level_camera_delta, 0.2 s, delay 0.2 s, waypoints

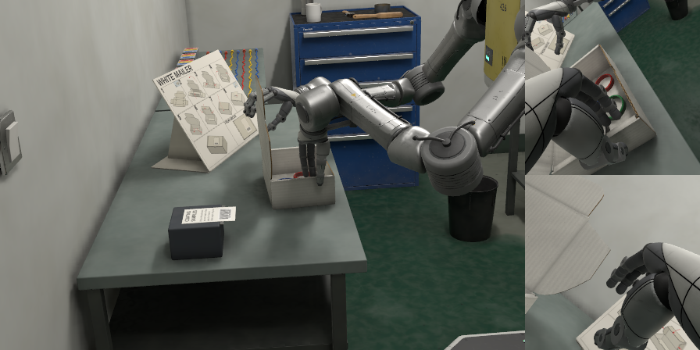R -44 573 1950, -68 61 -40, -53 -79 -31, 60, tips 12 13 134, 25 89 136, 7 89 135, -12 90 131. L 98 622 1621, 0 100 0, 9 0 -100, 32, tips 15 -27 134, 25 -75 135, 6 -76 135, -12 -75 131. Base. Camera 1580, -2 35 94, 100 6 0

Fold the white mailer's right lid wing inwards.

R499499500500500499501t500500500i500500500m500500500r500500500 L501513500500499501492t501497500i500505500m500504500r500505500 B500499501
